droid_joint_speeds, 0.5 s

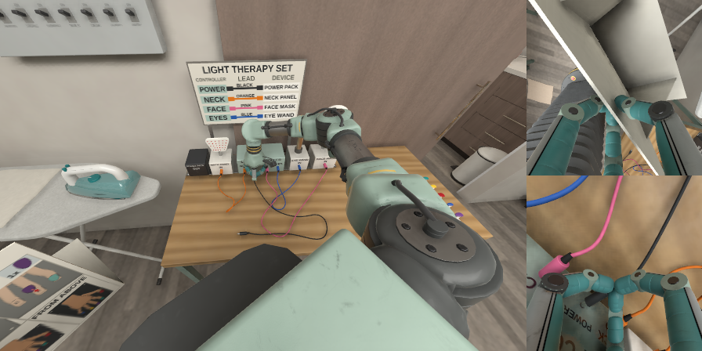R joints 78 44 -98 75 114 -87 -26, 546 -321 880, -5 3 -100, 12 99 2, 3, tips 0 -9 131, 8 5 129, -7 6 132. L joints 108 81 -83 120 -130 139 8, 345 426 1166, 4 1 -100, 94 34 4, 0, tips 0 9 145, 5 -4 145, -5 -5 145. Torso joints 448. Base. Head -35 48. Camera 90 -44 1482, 54 -38 -75, -57 -82 0

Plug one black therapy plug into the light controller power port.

[0.04, 0.09, -0.11, 0.34, -0.56, 0.22, 0.31, 1.00, 0.000, 0.000, 0.000, 0.000, 0.000, 0.000, 0.000, 0.000, 0.000, -0.01, -0.01, 0.00, -0.01, 0.00, -0.01, 0.00, 0.79, 0.000, 0.000, 0.000, 0.000, 0.000, 0.000, 0.000, 0.000, 0.000, 0.000, -0.001, 0.000, -0.001, 0.00, 0.00]
